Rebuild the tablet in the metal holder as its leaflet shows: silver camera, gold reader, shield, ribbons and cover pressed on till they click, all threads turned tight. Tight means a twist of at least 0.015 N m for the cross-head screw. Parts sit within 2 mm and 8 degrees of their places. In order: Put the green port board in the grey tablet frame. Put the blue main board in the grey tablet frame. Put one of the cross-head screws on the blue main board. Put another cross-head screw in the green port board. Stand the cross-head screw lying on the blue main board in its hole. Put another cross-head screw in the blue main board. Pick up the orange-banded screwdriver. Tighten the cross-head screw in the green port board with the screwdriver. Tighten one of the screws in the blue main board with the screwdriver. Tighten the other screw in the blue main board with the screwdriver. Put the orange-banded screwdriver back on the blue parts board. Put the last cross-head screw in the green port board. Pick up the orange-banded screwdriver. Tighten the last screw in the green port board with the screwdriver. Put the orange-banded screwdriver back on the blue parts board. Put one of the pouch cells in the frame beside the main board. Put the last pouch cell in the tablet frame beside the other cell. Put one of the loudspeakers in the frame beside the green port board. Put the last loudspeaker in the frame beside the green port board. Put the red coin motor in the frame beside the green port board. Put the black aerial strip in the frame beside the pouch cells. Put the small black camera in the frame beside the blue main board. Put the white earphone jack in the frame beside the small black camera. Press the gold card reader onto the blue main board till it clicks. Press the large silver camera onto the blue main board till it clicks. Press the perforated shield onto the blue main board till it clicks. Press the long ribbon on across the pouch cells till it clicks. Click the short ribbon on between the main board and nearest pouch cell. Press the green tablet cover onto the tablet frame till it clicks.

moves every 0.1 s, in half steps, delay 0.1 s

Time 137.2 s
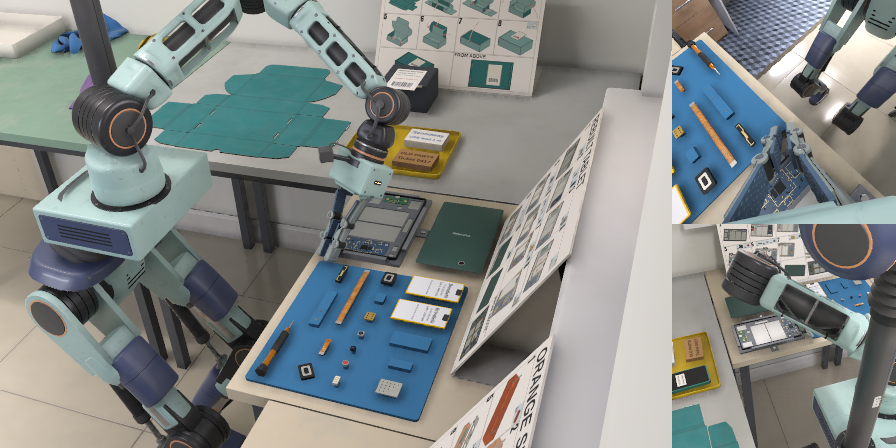C534 R484706531457584467440500580009e455604602

hold
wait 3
R500500500500500500506
hold
hold
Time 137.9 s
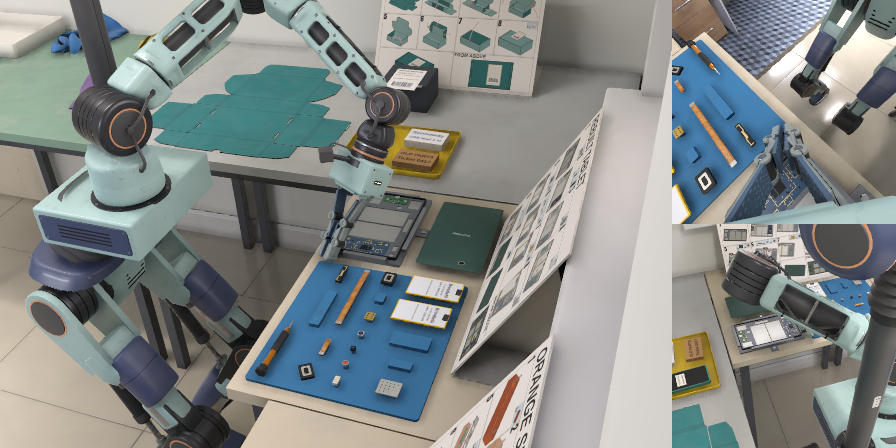C534 R484706531457584467440500580010e455604602

hold
R500500500500500500497
hold
hold
hold
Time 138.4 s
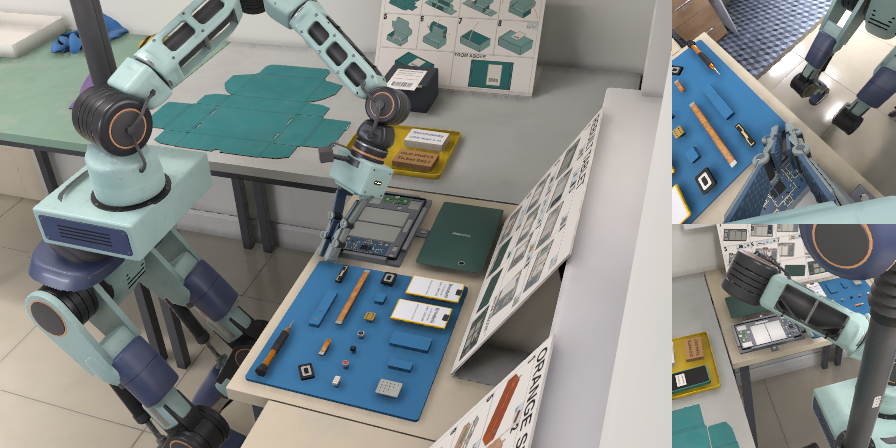C534 R484706531457584467440500580004e455604602

hold
hold
R500500500500500500506
hold
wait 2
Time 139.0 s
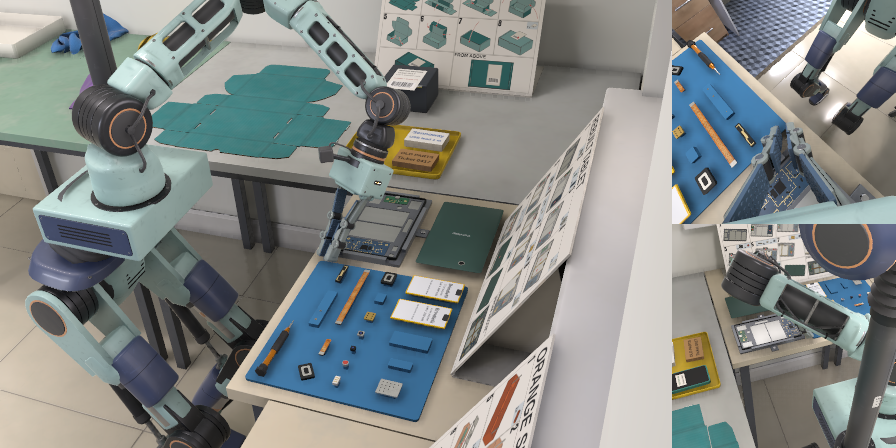C534 R484706531457584467440500580010e455604602

R500500500500500500497
hold
hold
hold
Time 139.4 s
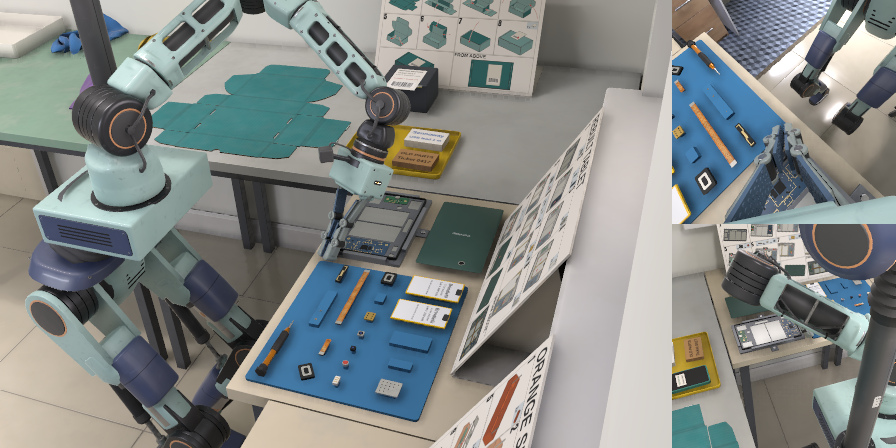C534 R484706531457584467440500580004e455604602

hold
hold
R500500500500500500506
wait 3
R500500500500500500497
hold
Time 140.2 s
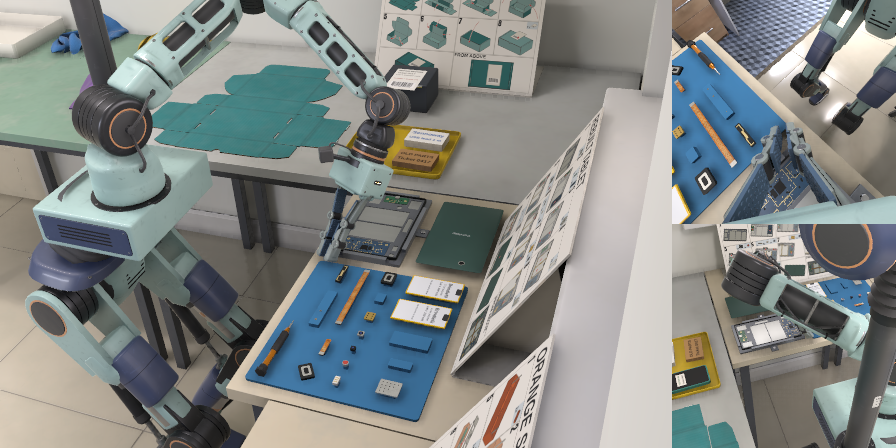C534 R484706531457584467440500580010e455604602

hold
hold
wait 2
R500500500500500500506
hold
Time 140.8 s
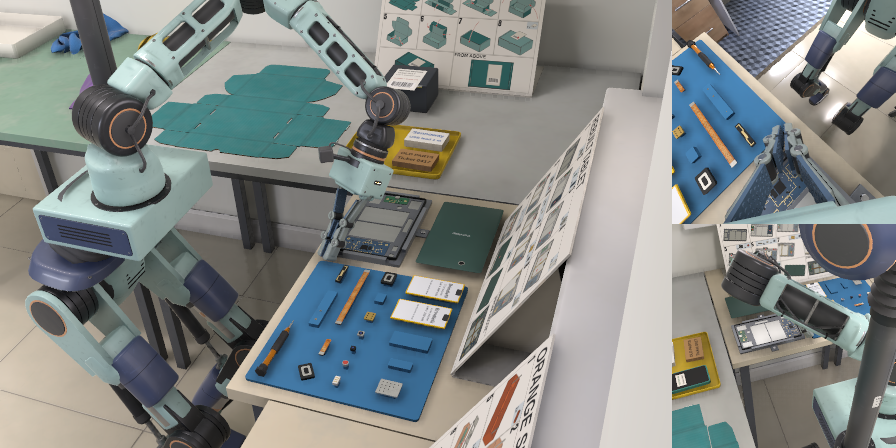C534 R484706531457584467440500580005e455604602

hold
hold
R500500500500500500497
hold
hold
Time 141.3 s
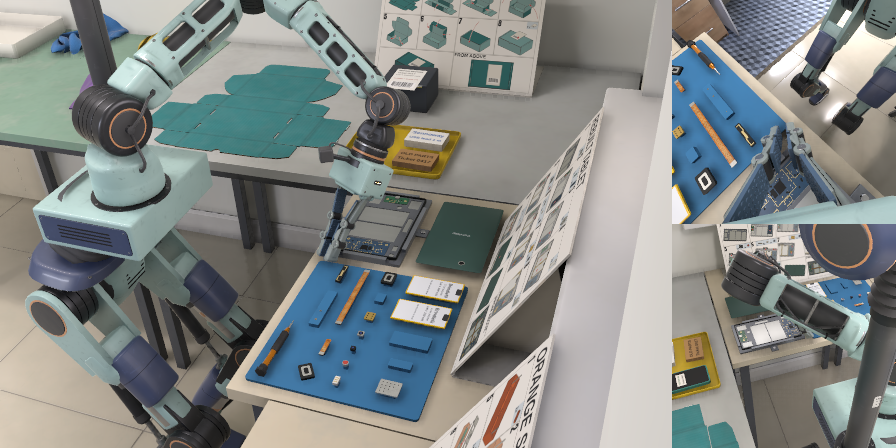C534 R484706531457584467440500580007e455604602

hold
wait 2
R500500500500500500506
hold
hold
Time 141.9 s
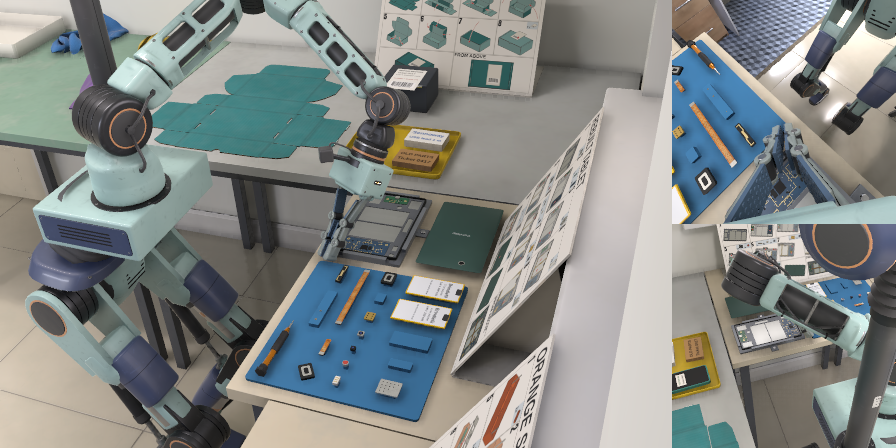C534 R484706531457584467440500580010e455604602

hold
R500500500500500500497
hold
hold
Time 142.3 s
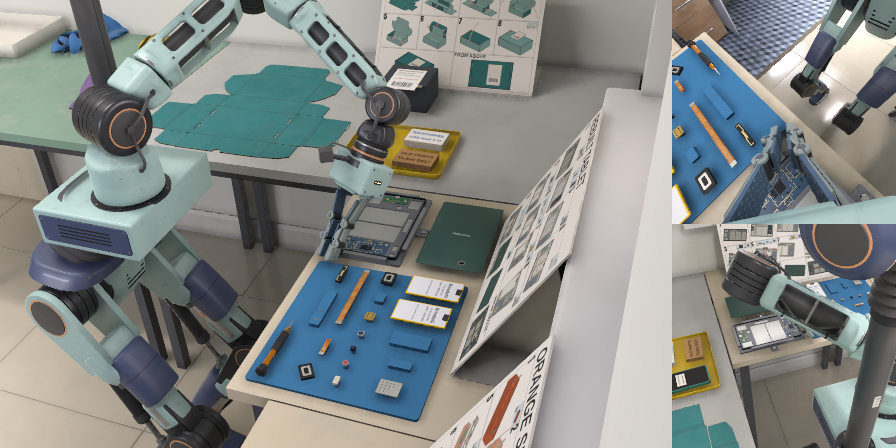C534 R484706531457584467440500580005e455604602

hold
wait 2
R500500500500500500505
hold
hold
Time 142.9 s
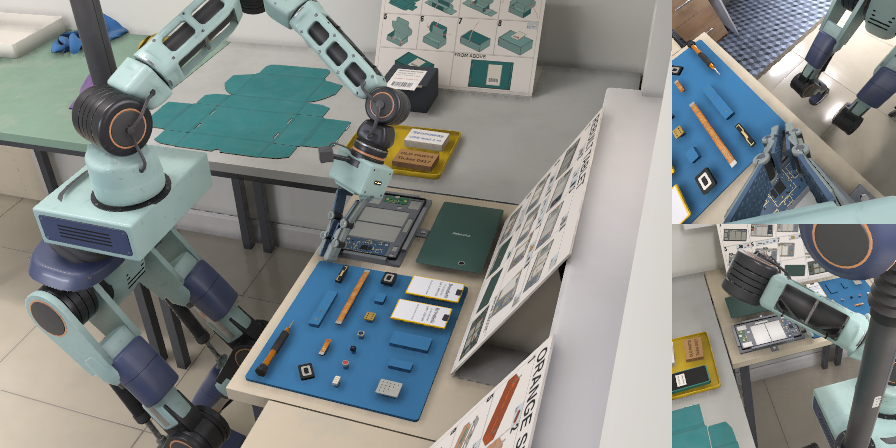C534 R484706531457584467440500580010e455604602

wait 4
R500500500500500500503
R500500500500500500503
R500500500500500500503
R500500500500500500495
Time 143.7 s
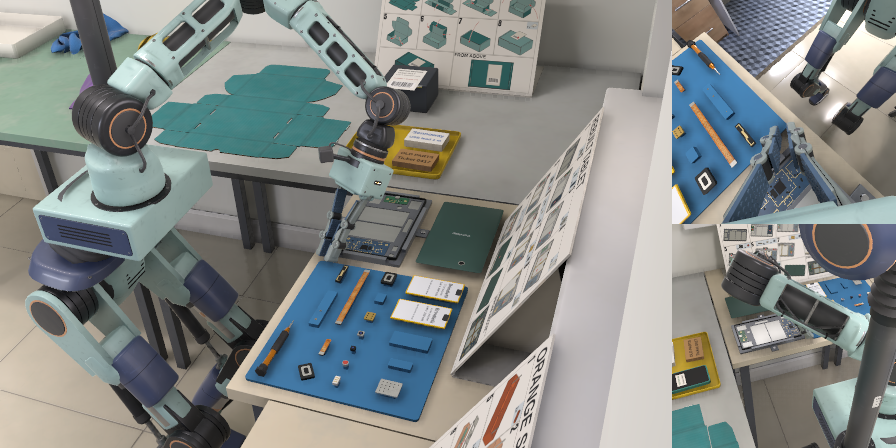C534 R484706531457584467440500580013e455604602

hold
hold
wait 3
R500500500500500500505
hold
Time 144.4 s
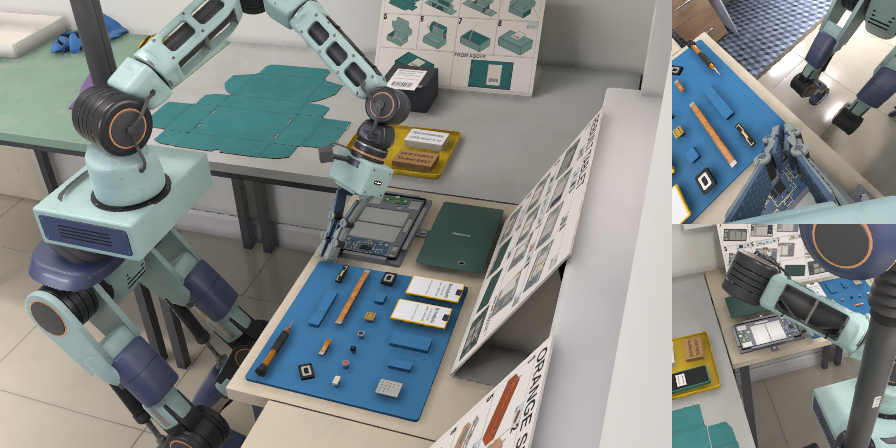C534 R484706531457584467440500580005e455604602

hold
hold
R500500500500500500497
hold
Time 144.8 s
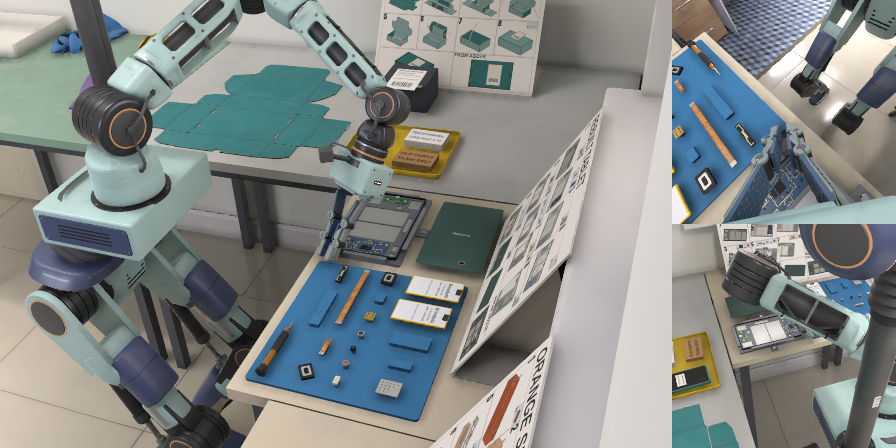C534 R484706531457584467440500580010e455604602

hold
hold
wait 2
R500500500500500500507
hold
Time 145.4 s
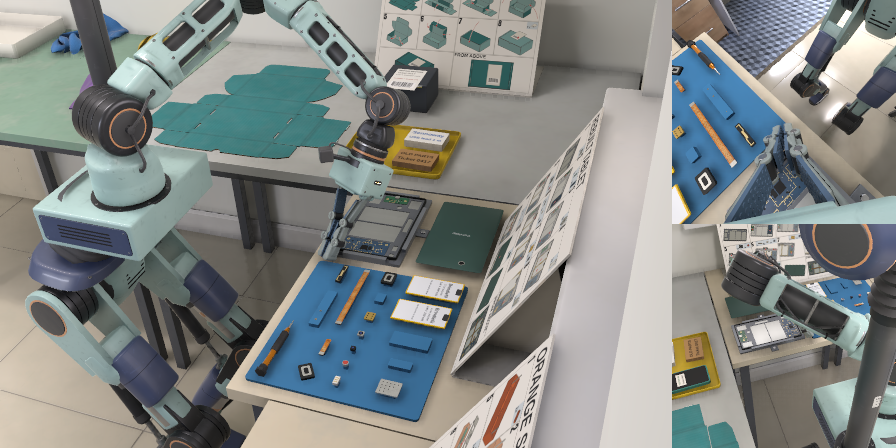C534 R484706531457584467440500580005e455604602

hold
hold
R500500500500500500497
hold
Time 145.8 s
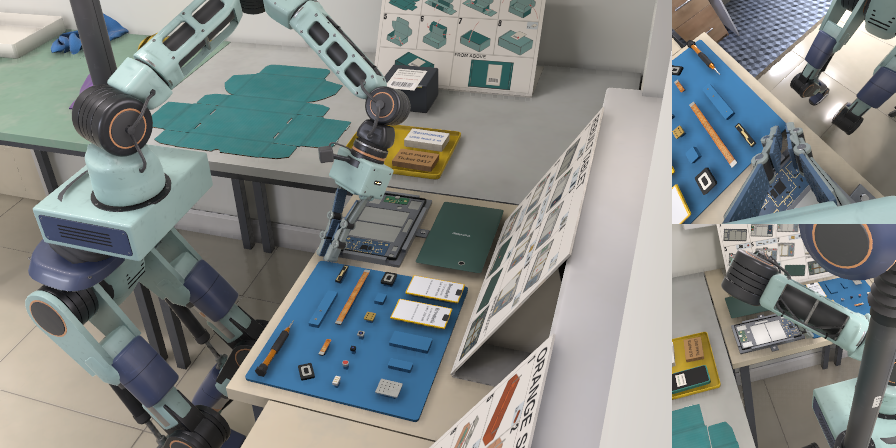C534 R484706531457584467440500580007e455604602

hold
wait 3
R500500500500500500505
hold
hold
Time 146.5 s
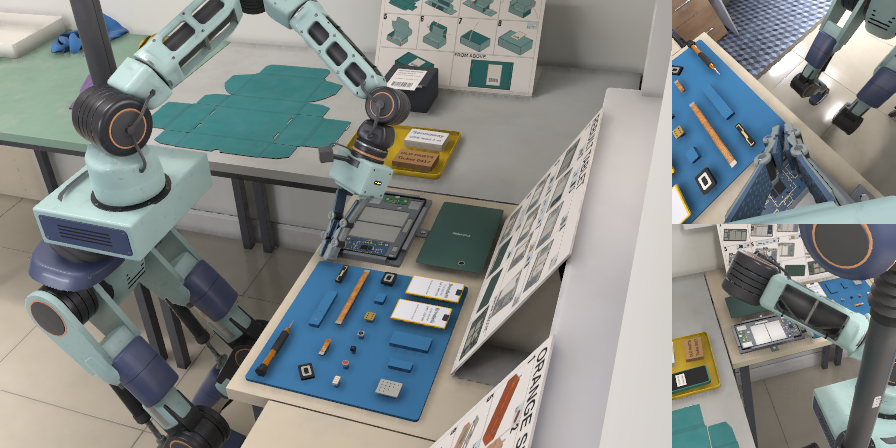C534 R484706531457584467440500580009e455604602

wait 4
R500500500500500500503
R500500500500500500503
R500500500500500500503
R500500500500500500495
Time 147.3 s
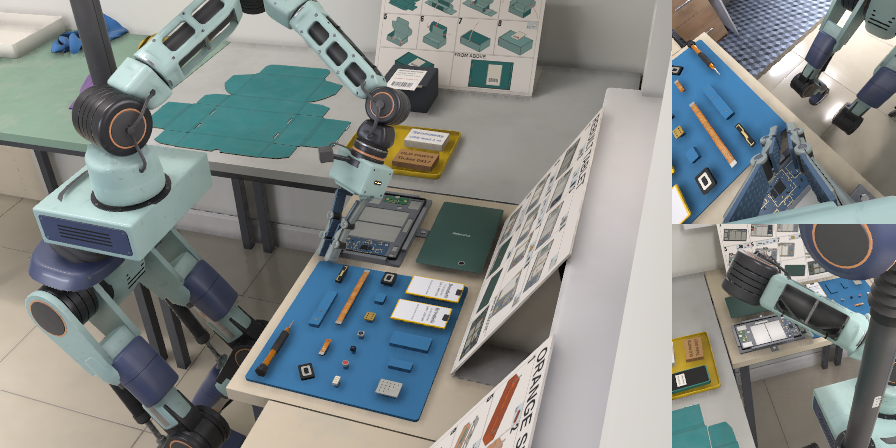C534 R484706531457584467440500580013e455604602

hold
hold
hold
hold
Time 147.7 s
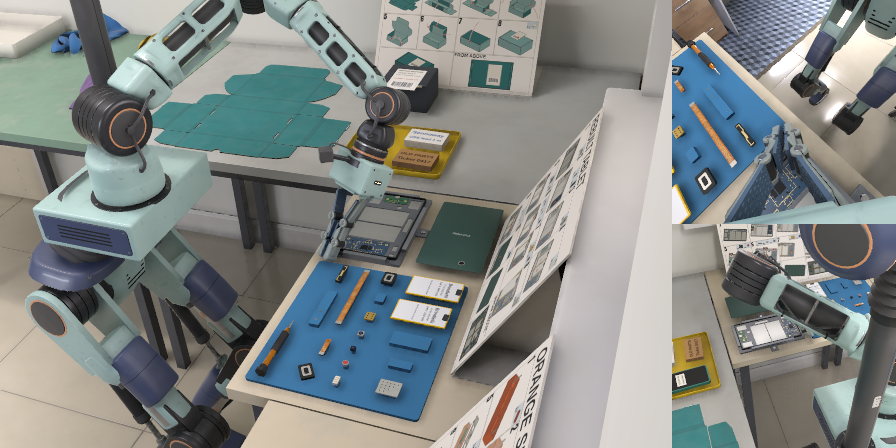C534 R484706531457584467440500580005e455604602

hold
R500500500500500500506
hold
hold
hold
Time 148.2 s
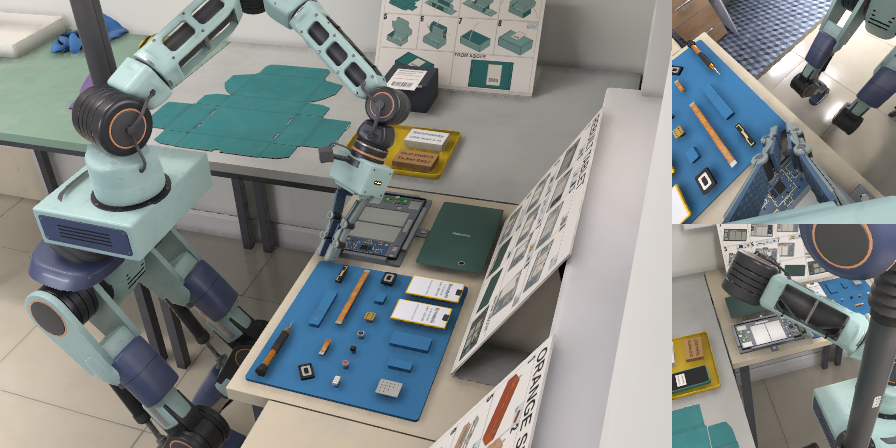C534 R484706531457584467440500580011e455604602

R500500500500500500497
hold
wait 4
R500500500500500500505
hold
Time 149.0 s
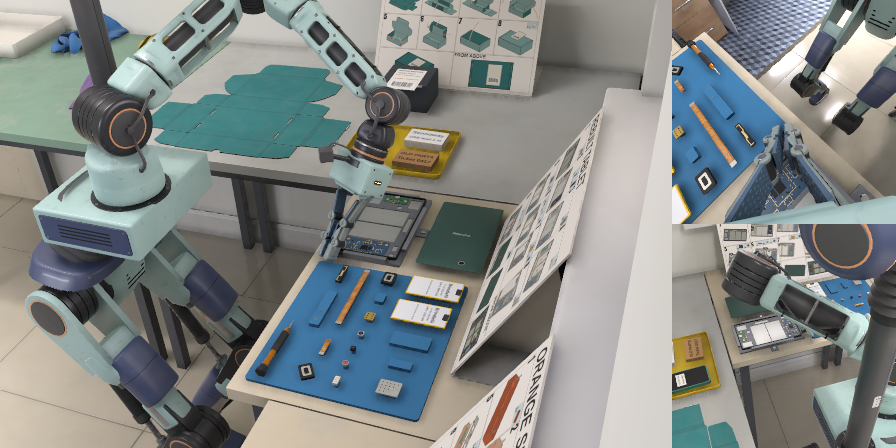C534 R484706531457584467440500580005e455604602

hold
hold
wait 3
R500500500500500500503
R500500500500500500503
